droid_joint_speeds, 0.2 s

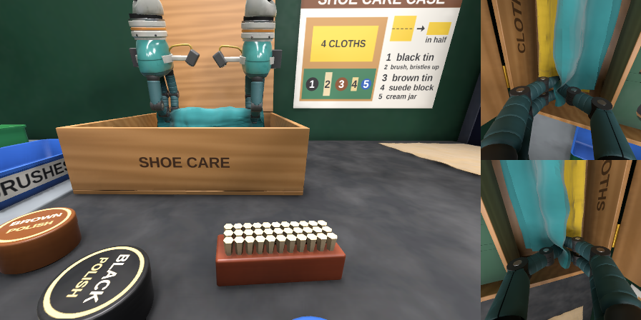R joints 134 44 -95 82 94 -73 67, 627 -31 87, 28 0 -96, 96 0 28, 0, tips 0 -5 140, 12 5 144, -12 7 144. L joints 117 62 -73 93 -97 84 -121, 626 162 89, 29 0 -96, -96 -1 -29, 0, tips 0 3 141, 12 -7 145, -12 -7 145. Torso joints 329. Base. Head 0 17. Camera 182 0 125, 96 0 -29, 0 -100 0

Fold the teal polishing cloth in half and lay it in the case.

[-0.09, -0.11, -0.13, -0.19, -0.13, 0.22, -0.05, 1.00, 0.000, 0.000, 0.000, 0.000, 0.000, 0.000, 0.000, 0.000, 0.000, -0.06, -0.09, -0.15, -0.17, -0.16, -0.26, -0.06, 1.00, 0.000, 0.000, 0.000, 0.000, 0.000, 0.000, 0.000, 0.000, 0.000, 0.002, 0.000, 0.000, 0.00, 0.00, 0.00]
